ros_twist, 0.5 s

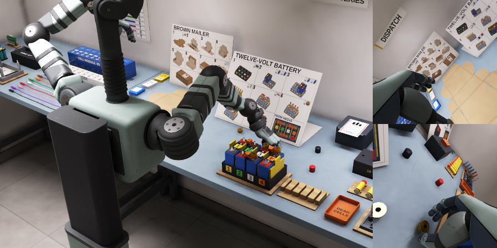R 567 -227 32, 0 0 -100, -1 -100 0, 31, tips 12 17 104, 20 61 105, 5 61 106, -8 34 55. L 434 360 400, 0 0 -100, -100 0 0, 81, tips 13 10 103, 18 -89 104, 3 -89 105, -11 -90 102. Base. Camera -822 -1018 1087, 66 57 -50, 63 -78 -6

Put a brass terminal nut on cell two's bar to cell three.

right_twist: {linear: {x: -0.001, y: 0.000, z: -0.022}, angular: {x: 0.00, y: 0.01, z: 0.02}}
right_gripper: {position: 0.032}
right_thumb: {thumb_x: 0.000, thumb_y: 0.000, thumb_z: 0.000}
right_index: {index_x: 0.000, index_y: 0.000, index_z: 0.000}
right_middle: {middle_x: 0.000, middle_y: 0.000, middle_z: 0.000}
right_ring: {ring_x: 0.000, ring_y: 0.000, ring_z: 0.000}
left_twist: {linear: {x: 0.000, y: 0.000, z: 0.000}, angular: {x: 0.00, y: 0.00, z: 0.00}}
left_gripper: {position: 0.081}
left_thumb: {thumb_x: 0.000, thumb_y: 0.000, thumb_z: 0.000}
left_index: {index_x: 0.000, index_y: 0.000, index_z: 0.000}
left_middle: {middle_x: 0.000, middle_y: 0.000, middle_z: 0.000}
left_ring: {ring_x: 0.000, ring_y: 0.000, ring_z: 0.000}
cmd_vel: {linear: {x: 0.000, y: 0.000}, angular: {z: 0.000}}
